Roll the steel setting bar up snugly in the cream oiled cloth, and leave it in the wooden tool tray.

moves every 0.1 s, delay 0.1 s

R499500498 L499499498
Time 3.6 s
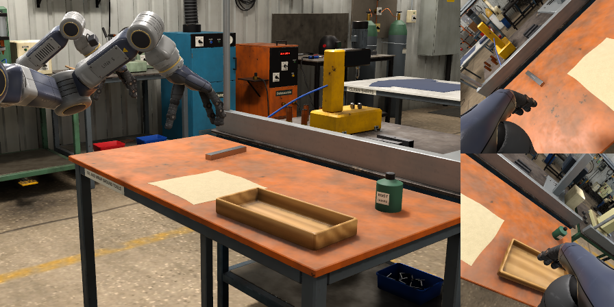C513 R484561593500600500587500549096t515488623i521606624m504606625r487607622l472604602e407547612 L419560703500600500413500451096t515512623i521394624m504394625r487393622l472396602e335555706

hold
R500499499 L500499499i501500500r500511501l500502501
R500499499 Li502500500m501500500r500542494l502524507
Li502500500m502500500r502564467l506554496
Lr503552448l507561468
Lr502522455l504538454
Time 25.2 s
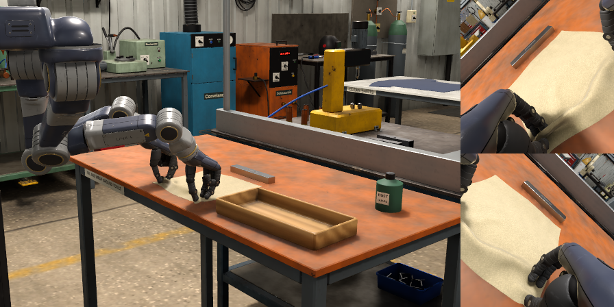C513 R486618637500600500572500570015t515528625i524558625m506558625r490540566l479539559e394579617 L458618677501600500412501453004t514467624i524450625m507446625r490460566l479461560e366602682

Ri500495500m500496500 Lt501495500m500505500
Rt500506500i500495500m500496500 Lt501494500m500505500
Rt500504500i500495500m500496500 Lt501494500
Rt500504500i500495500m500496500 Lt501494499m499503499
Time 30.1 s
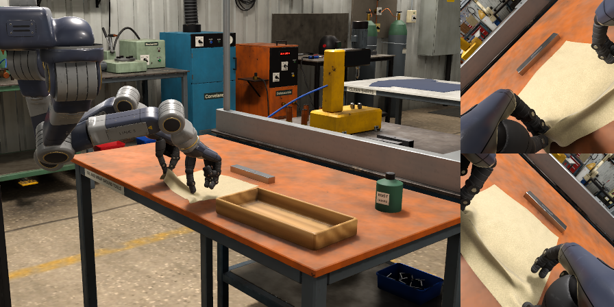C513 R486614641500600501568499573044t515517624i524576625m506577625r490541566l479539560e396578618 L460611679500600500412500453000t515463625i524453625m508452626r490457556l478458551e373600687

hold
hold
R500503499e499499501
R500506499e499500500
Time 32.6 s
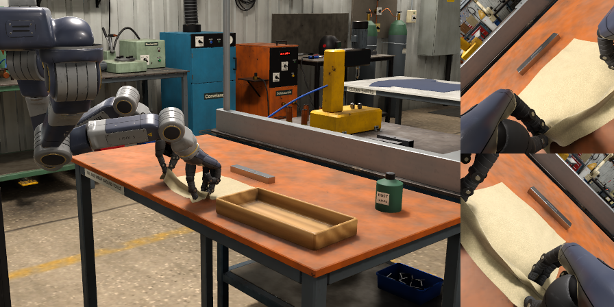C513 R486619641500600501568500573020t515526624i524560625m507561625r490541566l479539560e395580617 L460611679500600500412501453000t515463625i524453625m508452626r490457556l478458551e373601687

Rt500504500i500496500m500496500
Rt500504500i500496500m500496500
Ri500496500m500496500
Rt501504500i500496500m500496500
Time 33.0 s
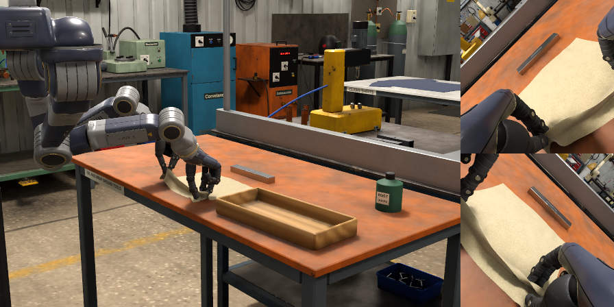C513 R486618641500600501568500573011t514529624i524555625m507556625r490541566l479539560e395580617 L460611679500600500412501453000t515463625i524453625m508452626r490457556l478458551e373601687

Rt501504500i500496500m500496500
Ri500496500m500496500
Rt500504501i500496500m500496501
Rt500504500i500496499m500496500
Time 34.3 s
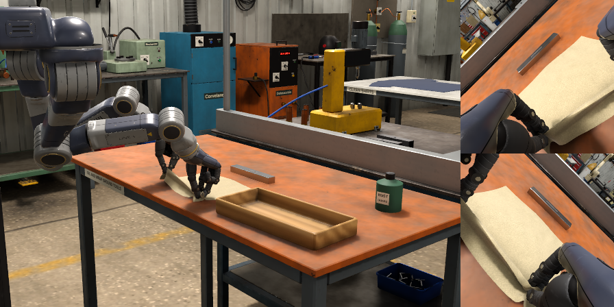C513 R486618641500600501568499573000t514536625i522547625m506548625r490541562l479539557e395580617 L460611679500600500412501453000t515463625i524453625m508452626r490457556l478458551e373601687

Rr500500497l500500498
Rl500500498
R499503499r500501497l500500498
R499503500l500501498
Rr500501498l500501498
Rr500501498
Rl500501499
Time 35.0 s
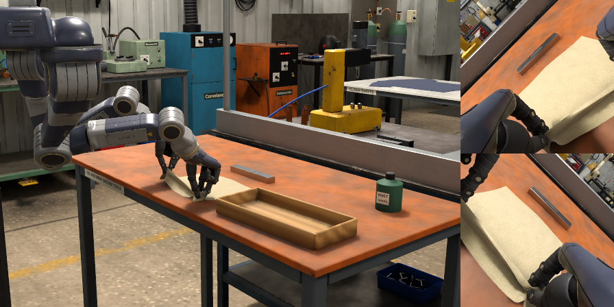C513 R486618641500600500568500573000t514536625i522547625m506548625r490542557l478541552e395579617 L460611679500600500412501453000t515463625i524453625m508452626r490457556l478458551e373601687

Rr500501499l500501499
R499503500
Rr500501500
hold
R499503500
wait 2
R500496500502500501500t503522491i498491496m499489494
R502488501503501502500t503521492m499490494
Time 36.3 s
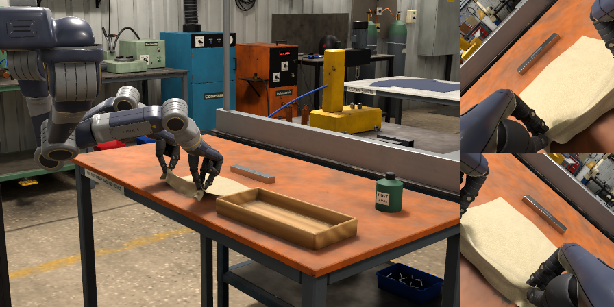C513 R487612643496600505569499572000t514536624i523547625m504547625r490543556l478542551e398577621 L460611679500600500412501453000t515463625i524453625m508452626r490457556l478458551e373601687

R500499499501500500500
Rt502516494
hold
R499500499
hold
Rt502516495
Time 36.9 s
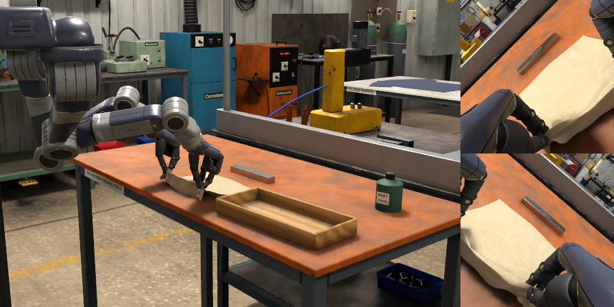C513 R487611643496600506569499572000t515536624i523547625m505547625r490543556l478542551e399577621 L460611679500600500412501453000t515463625i524453625m508452626r490457556l478458551e373601687

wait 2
R511484506e513490513 L511484507
R522468514501500499500e525482523 L522467514501500498500
R528463517501501498500e529479524 L527461516501500497500
R527463517501501498500e528479521 L526462517
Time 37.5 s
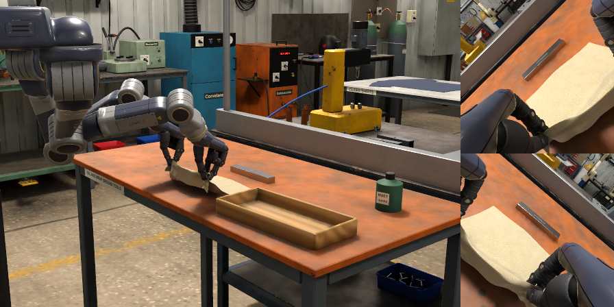C513 R492604646497600507569498572000t515537625i523547625m505547626r490543556l478542551e404573626 L465604682502600501412502453000t515463625i524453625m508452626r490457556l478458551e380596695

R525462516502500498500e528478518 L525460515500500498500
R525462515502500498500e527476516 L525460515501500497500
R525462515502500498500 L525461515501500497500
R525463516502500498500 L525462516501500497500
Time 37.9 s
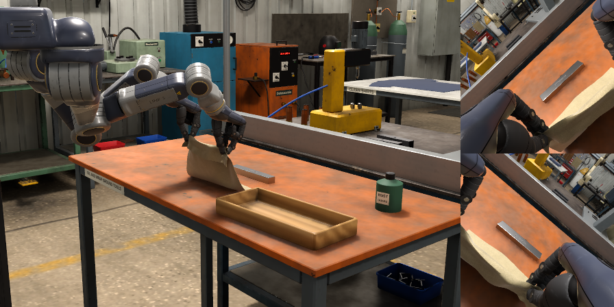C513 R504588654499600508569495572000t515537625i523547625m505547626r490543556l478542551e416563635 L477587690505600502412505452000t515463625i524453625m508452626r490457556l478458551e396584706

R526464516502500498500 L525462516
R527465517502500498500 L526464516501499497500e523469511
R528473518502500497500 L528472518501499497500
R530483521502501497500e523482502 L529481521502500497500
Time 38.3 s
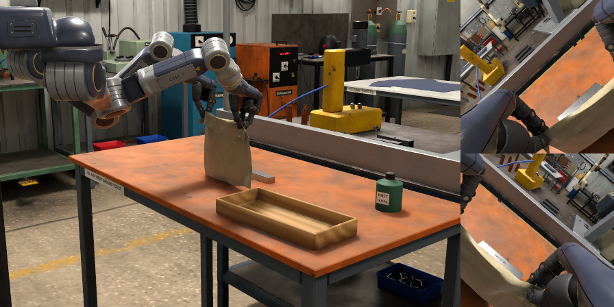C513 R516572662502599510569491572000t515537625i523547625m505547626r490543556l478542551e429552639 L489571698508600503413508452000t515463625i524453625m508452626r490457556l478458551e407571711

R532492523503501497500 L531490523502500496500
R533497524504500496500 L533497525503500495500
R533500525503500496500 L534500526503500496500
R533500525503500496500 L534500525503500496500
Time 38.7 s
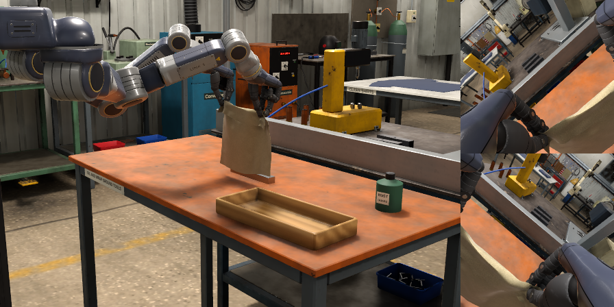C513 R531567672506599513569486571000t515537625i523547625m505547626r490543556l478542551e440546639 L503566708513599505413513452000t515463625i524453625m508452626r490457556l478458551e413564712

R533500525504500496500 L534499525504500495500
R531500523504500496500e528491491 L531500523504500496500e511487497
R518500513 L518500514502500497500
R504499503 L505500504
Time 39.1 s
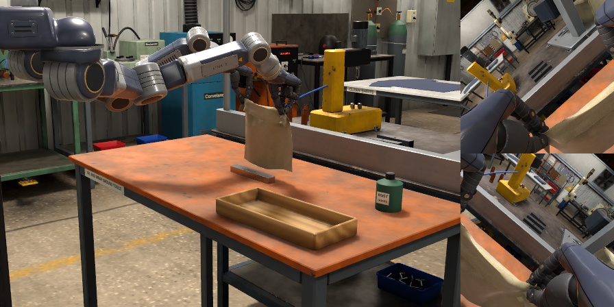C513 R546568683511598517568480571000t515537625i523547625m505547626r490543556l478542551e452543635 L519565720517598509414519453000t515463625i524453625m508452626r490457556l478458551e418558710

R498499500
R498499499501500499500
hold
hold
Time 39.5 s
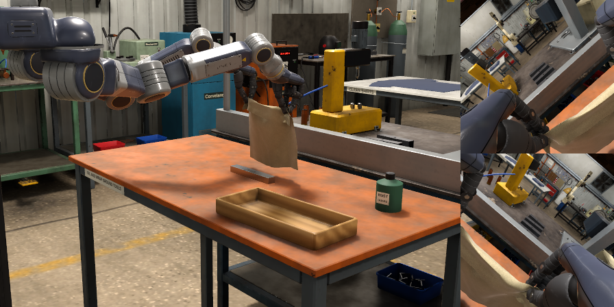C513 R547567685512598518568479570000t515537625i523547625m505547626r490543556l478542551e453543635 L520565721519598509414521453000t515463625i524453625m508452626r490457556l478458551e419558710

hold
hold
hold
hold
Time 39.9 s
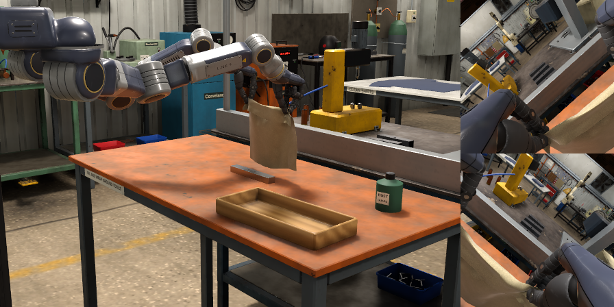C513 R548568685512598518568478570000t515537625i523547625m505547626r490543556l478542551e453543635 L521566721519598510414521453000t515463625i524453625m508452626r490457556l478458551e419558710

R499499498
hold
hold
hold
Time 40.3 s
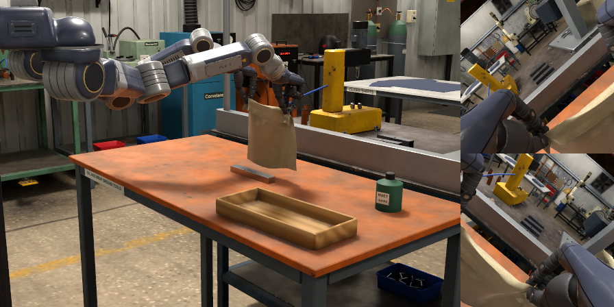C513 R548567685512598518568478570000t515537625i523547625m505547626r490543556l478542551e453543635 L520566721519598510414521453000t515463625i524453625m508452626r490457556l478458551e419558710

hold
hold
hold
hold
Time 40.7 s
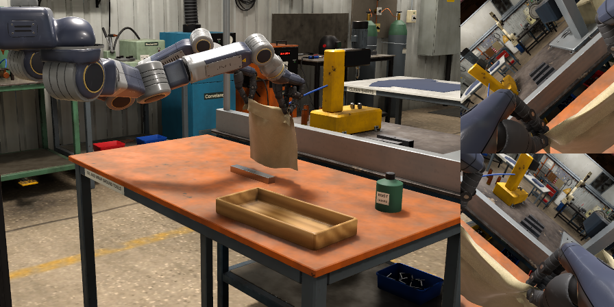C513 R548567685512598518568478570000t515537625i523547625m505547626r490543556l478542551e453543635 L520566721519598510414521453000t515463625i524453625m508452626r490457556l478458551e419558710

hold
hold
hold
hold
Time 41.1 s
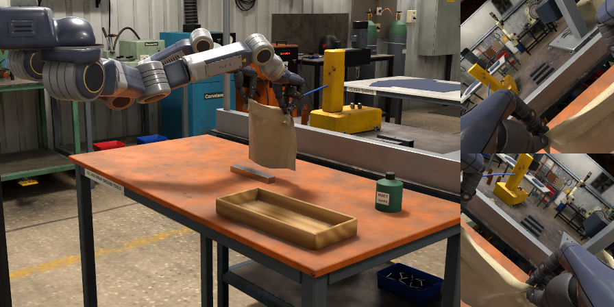C513 R548567685512598518568478570000t515537625i523547625m505547626r490543556l478542551e453543635 L520566721519598510414521453000t515463625i524453625m508452626r490457556l478458551e419558710

hold
hold
hold
hold
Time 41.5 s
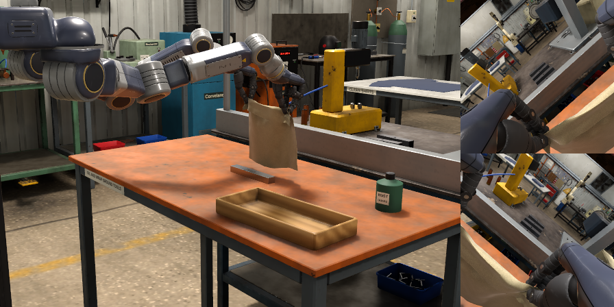C513 R548567685512598518568478570000t515537625i523547625m505547626r490543556l478542551e453543635 L520566721519598510414521453000t515463625i524453625m508452626r490457556l478458551e419558710

hold
hold
hold
hold
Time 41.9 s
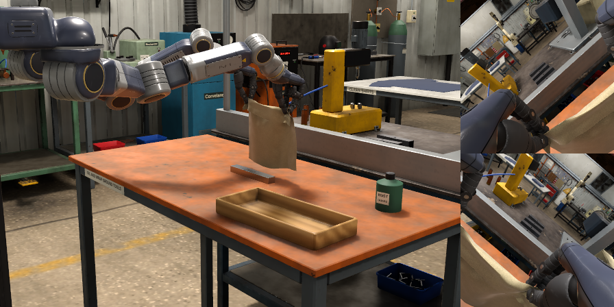C513 R548567685512598518568478570000t515537625i523547625m505547626r490543556l478542551e453543635 L520566721519598510414521453000t515463625i524453625m508452626r490457556l478458551e419558710

hold
hold
hold
hold
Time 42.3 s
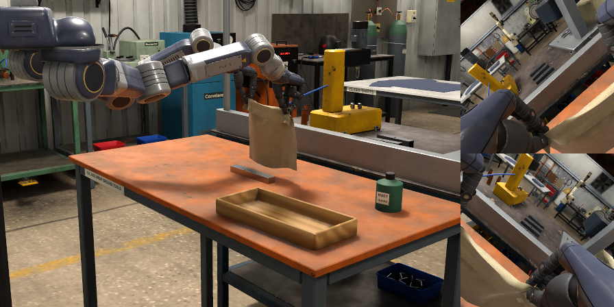C513 R548567685512598518568478570000t515537625i523547625m505547626r490543556l478542551e453543635 L520566721519598510414521453000t515463625i524453625m508452626r490457556l478458551e419558710

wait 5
R494517495499500501500 L494514495500500501500
R489535491498500502500 L489529491499500502500
R484539488498500503500 L484534488498500503500
R480535485498500503500e483519501 L479533484497500503500
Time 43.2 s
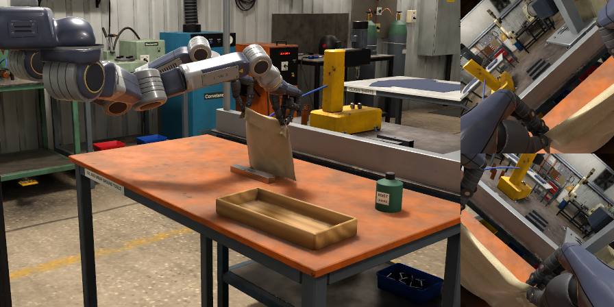C513 R544577682510598516568481571000t515537625i523547625m505547626r490543556l478542551e451547635 L517574719517598508414519453000t515463625i524453625m508452626r490457556l478458551e416563710

R476532482497500503500 L474534480497500504500
R474530480497500504500 L471533477497500504500e480525496
R473529479497500504500 L470533476497500504500e479525495
R474529479497500504500 L470534477497500504500e478525491
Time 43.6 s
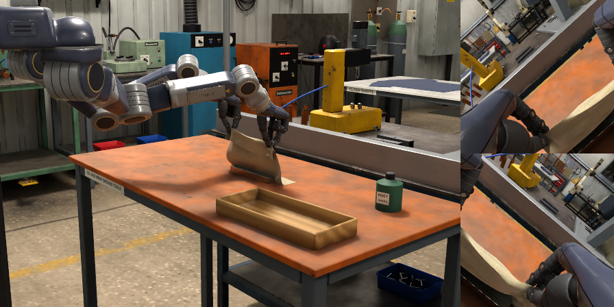C513 R534592674505599513569487571000t515537625i523547625m505547626r490543556l478542551e441557635 L506589710512599504413512452000t515463625i524453625m508452626r490457556l478458551e408574708

R474529479497500504500 L470534477497500504500e478524489
R474529479497500504500 L470533477497500504500
R474529480497500504500 L471533477498500505500
R474527480497500504500e482515493 L472531477498500504500
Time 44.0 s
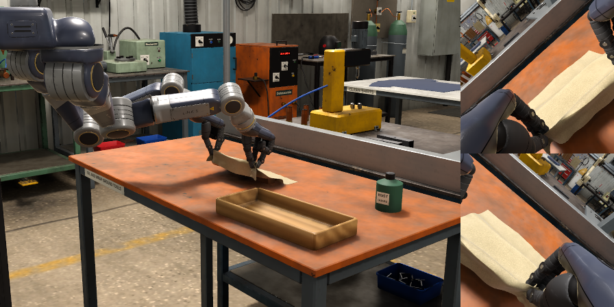C513 R522605666500600508570494572000t515537625i523547625m505547626r490543556l478542551e431566633 L492605700506600500413505452000t515463625i524453625m508452626r490457556l478458551e397586703

R476522481498500503500e482512494 L474525479498500503500
R477516483499500502500 L476518481
R478512483 L478513483
R481509485 L480509485
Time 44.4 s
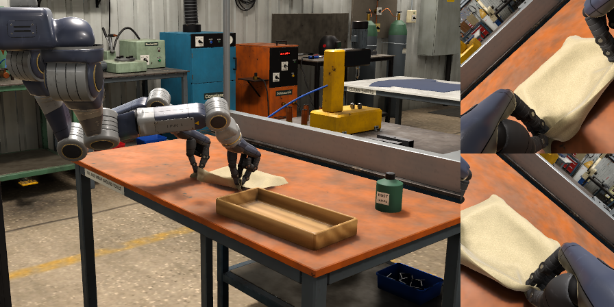C513 R511614658496600506570498572000t515537625i523547625m505547626r490543556l478542551e422572630 L481615691503600498412501452000t515463625i524453625m508452626r490457556l478458551e387595695

R489505490 L488505490
hold
hold
R500500500
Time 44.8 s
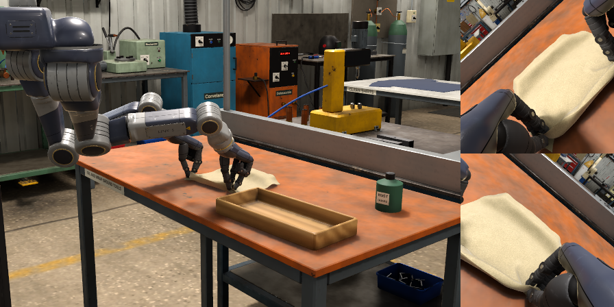C513 R507616654496600506570499572000t515537625i523547625m505547626r490543556l478542551e417576627 L477617688502600498412501452000t515463625i524453625m508452626r490457556l478458551e382599690

hold
hold
R499499499 L499498499
L499498499
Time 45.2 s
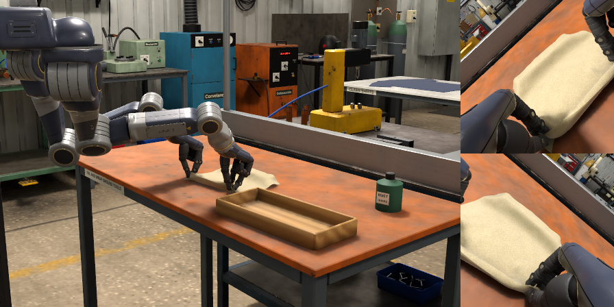C513 R507616655496600506570499572000t515537625i523547625m505547626r490543556l478542551e418576627 L477617688502600498412501452000t515463625i524453625m508452626r490457556l478458551e382598691

R499499500
hold
hold
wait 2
R501502499 L501503499
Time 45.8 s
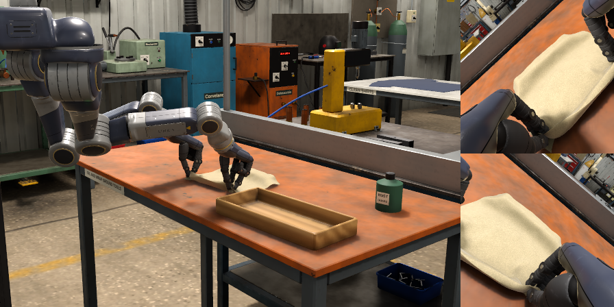C513 R507616655496600506570499572000t515537625i523547625m505547626r490543556l478542551e417576627 L477617688502600498412501452000t515463625i524453625m508452626r490457556l478458551e382598691

R502505500 L502505501
R504504502 L503503502
R505501504 L505501504
R506500504 L507501504
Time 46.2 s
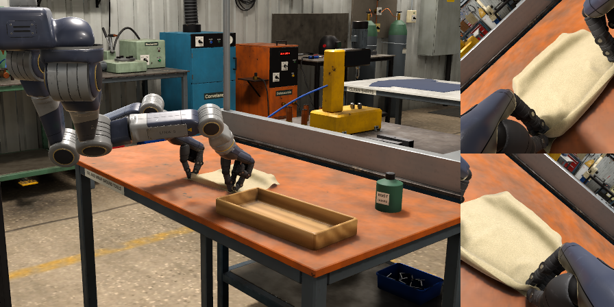C513 R508618655496600506570499572000t515537625i523547625m505547626r490543556l478542551e418576627 L478618689502600498412501452000t515463625i524453625m508452626r490457556l478458551e382598691

R507500504 L506500504
L504500502
R501499500
hold
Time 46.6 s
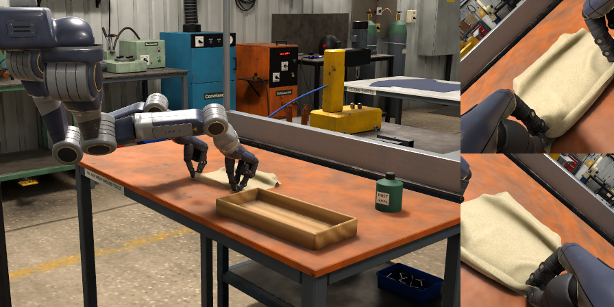C513 R511618657495600506570499572000t515537625i523547625m505547626r490543556l478542551e421575628 L480618691502600498412501452000t515463625i524453625m508452626r490457556l478458551e384597693

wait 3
R500500499
hold
R500500499
hold
hold
R499499499t502512496i499497499m501496497l500500501 L499499499t501486495i498504498m498504496r500500501l500500501
R499498499t501497499i502513502m502512500r500498503e501496503 L499498499t500502499i502486503m500489500r500501502l500500503
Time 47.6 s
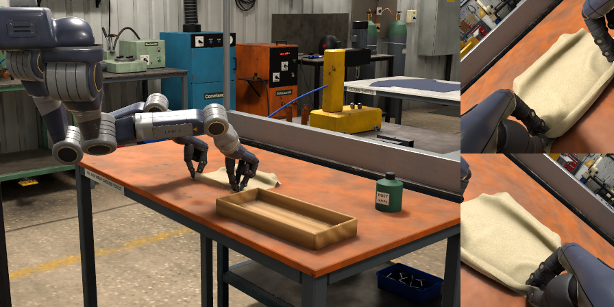C513 R511618657496600506570499572000t515537625i523547625m505547626r490543556l478542551e421575628 L480618691502600498412501452000t515463625i524453625m508452626r490457556l478458551e384597692

R500496499t500481500i502529502m502525501r500499505l501499504 L500497499t500519500i501473502m500471502r500502505l501502506
R500495499t500474500i500531500m500533500r500498506l501498505 L500495500t500527500i500469500m500468500r500502508l501502505
R499493499i499519498m500524500 L499491499i499481499m499478499r500501507l500501503e503495507
R499490499i499512498r500500502 L499487499i499488498m499490498l500500502
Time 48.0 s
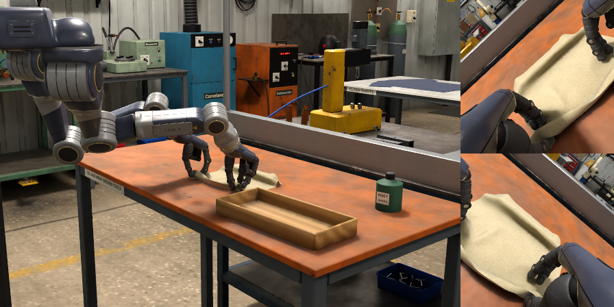C513 R511617657495600506570499572033t515522625i525570628m507570626r490541561l478541555e421574629 L480617691502600498412501452033t515477625i525430627m507428627r490459561l479460556e385597693

R500483499r500500502l500500502 L500481500r500500502l500500502
R501478500r500500502 L504477501
R507481505r500500502l500500502 L512482506498499499500
R514488512501501501500r500500502 L521491512497499499500
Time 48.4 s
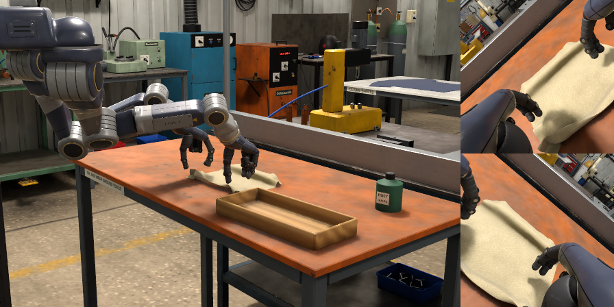C513 R511610658496600506570499572055t515511624i524582626m507582626r490541564l478540558e422571630 L481609691502600498412501452056t515489624i524418625m506418625r490460566l478460558e388594697

R520495518502502502500 L528497516497499498500l501501501
R524499521503503502500r500499501e524485506 L531499518497498498500
R525501521503503502500l501499501 L531500518497498497500
R524501521503503502500 L530500517497498497500
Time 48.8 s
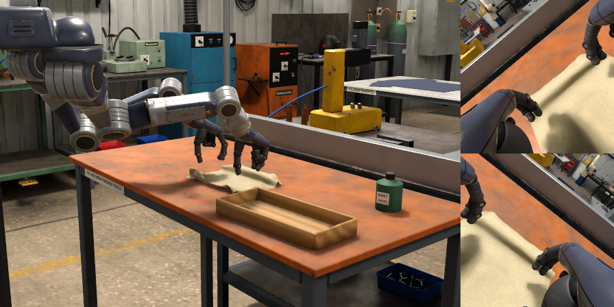C513 R520607665493599508572499570056t515511624i524582626m507582626r490541566l478540559e430566633 L493607698504600493414500450056t515489624i524418625m506418625r490460566l479461559e396588701

R524500522503503502500 L530500517497498497500e519485507
R524501522503503502500 L530501517498498497500e519484506
R520505518502502501500 L526504516498498497500
R514509512502502500500 L521507512498498498500
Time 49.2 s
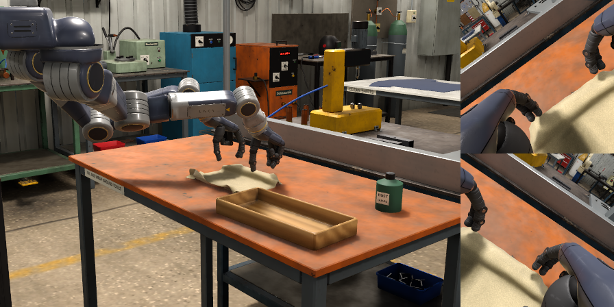C513 R531608676490599512575500566056t515511624i524582626m507582626r490540566l479539560e443561633 L507608706508599488415501447056t515489624i524418625m506418625r490460566l479461559e405581703

R507515506 L511513507
R502518501501500500500 L503519502
R499518499 L499520500
R499515499 L499516499500500499500
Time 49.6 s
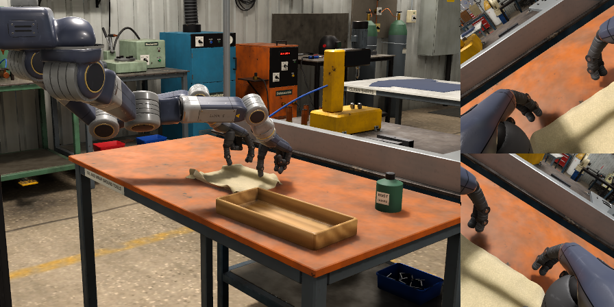C513 R535614679489598514576499565056t515511624i524582626m507582626r490540566l479539560e448561631 L513614710509599486416501446056t515489624i524418625m506418625r490460566l479461559e408580702

R499509499 L499509499
hold
Rm499501500 L499501499
Rm499501500
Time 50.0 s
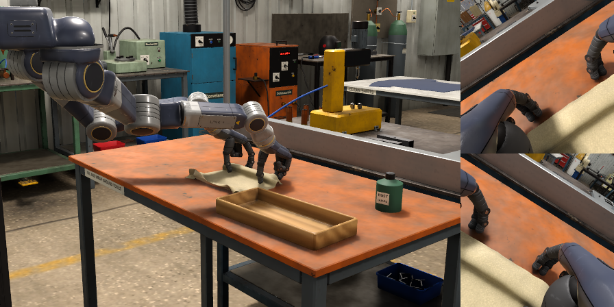C513 R535618680490598514576498565055t515511624i524582626m507582625r490540566l479539560e449563630 L513618710511598486416502446056t515489624i524418625m506417625r490460566l479461559e407582701

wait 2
Rm500502501
Rt500505500i500496500m500497501 Lt500496500i500504500m500504500
R498501497i500495500m500496501 L498501498t500495500i500505500m500505500
R497501497t500505500i500495500m500495500 L497501497t500495500i500505500
R496501496t500504500i500495500m500495500 L496501497t500496500i500505500m500505500
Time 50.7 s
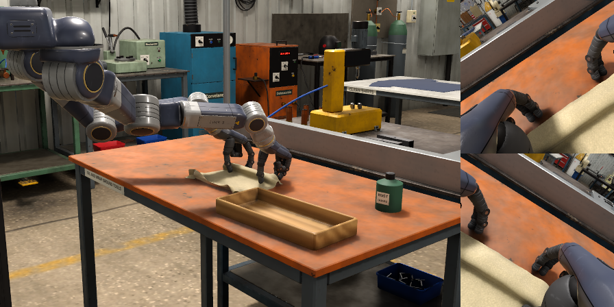C513 R535618680490598515576498565050t515515624i524579626m507581625r490540566l479539560e448563630 L513618710511598486416502446051t515486624i524421625m507420625r490460566l479461559e407582701

R495501496t500504500i500494500m500495500 L496501497t500496500i500505500m500504500
R496501497t500504500i500494500m500495500e500497502 L496501497t500496500m500504500
R496501497t500504500i500494500m500495500 L497501497t500496500i500504500m500504500
Ri500494500m500495500 Lt500496500i500504500m500504500
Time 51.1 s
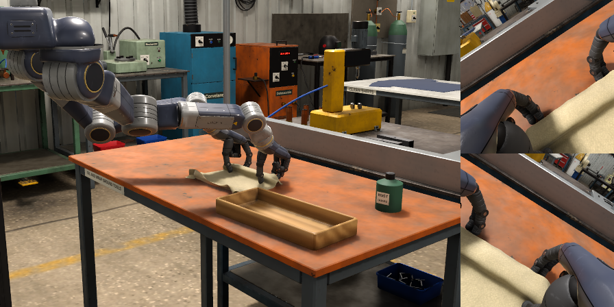C513 R534618679490598515576498565040t515519624i524572626m507576625r490540566l479539560e447563631 L512618709511598486416502446041t515482624i524427625m507424625r490460566l479461559e406583701

Rt499504500i500494500m500495500 L498500498t500496500i500504500m500504500
Ri500494500m500495500 Lt499496500i500504501m500504501
Rt500504500i499499499 Lt500496500i500504501m500504501
Rt500504500m499496500 Lt500495500i500505500m500504501
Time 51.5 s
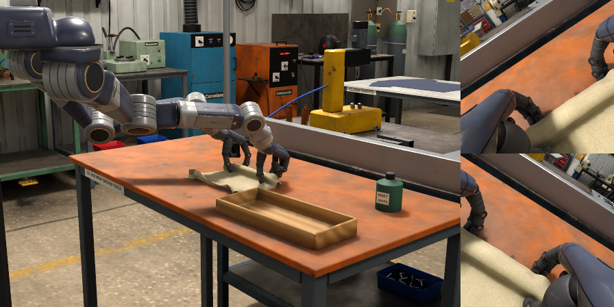C513 R534618678490598515576498565030t515523624i524567626m507570625r490540566l479539560e446563631 L511618708511598486416501446034t515478625i524431625m507428625r490460566l479461559e406583701

Rt500504500m499496500 Lt500494500i500507500m500505500
Rt500505500m500496501 Lt500494500i500507500m499505500
Rt500505500i500501500m500501500 Lt500493500i499501500m499505500
Rt500506500m500501500 Lt500497499i499501499m500505500
